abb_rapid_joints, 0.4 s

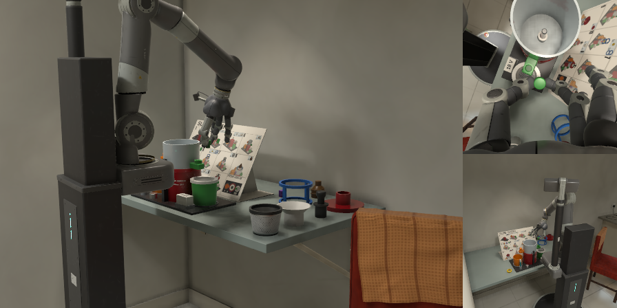R joints 23 -1 24 129 4 71 -61, 399 102 980, -10 34 -94, 88 47 7, 16, tips 0 -21 175, 30 94 176, 0 18 177, -30 95 176. Torso joints 674. Base. Camera -757 -1759 1317, 55 82 -17, 83 -56 -1
MoveAbsJ [23.0,-1.3,24.1,128.7,3.8,71.1,-60.7], vmax, fine, tool0;
g_MoveTo 16.2;
Set_thumb [0.0,-21.5,175.0];
Set_index [30.3,94.3,175.9];
Set_middle [0.0,18.0,177.2];
Set_ring [-30.3,95.0,175.8];
Set_torso [674.1];
Set_base [0.0,0.0,0.0];

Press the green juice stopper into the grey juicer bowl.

MoveAbsJ [21.8,-3.4,24.9,136.6,9.1,63.6,-58.5], vmax, fine, tool0;
g_MoveTo 1.2;
Set_thumb [0.0,6.9,161.4];
Set_index [30.3,94.3,175.8];
Set_middle [0.0,-23.3,153.5];
Set_ring [-30.3,95.1,175.7];
